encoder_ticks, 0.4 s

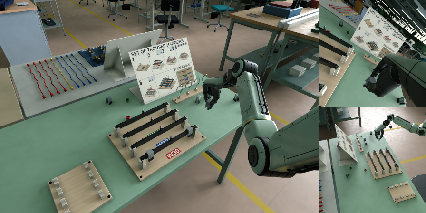R joints 5 18 91 17 -75 -28, 679 26 131, 1 0 -100, 91 41 0, 5, tips 19 38 148, 21 71 150, 8 54 76, -14 52 68. Torso joints 769. Base. Camera -66 297 709, 77 -3 -63, -2 -100 2
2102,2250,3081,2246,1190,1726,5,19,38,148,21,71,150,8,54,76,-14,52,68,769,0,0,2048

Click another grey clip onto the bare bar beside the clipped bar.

1976,2193,3197,2214,1140,1795,0,21,53,144,23,57,145,8,53,77,-14,52,68,769,0,0,2048
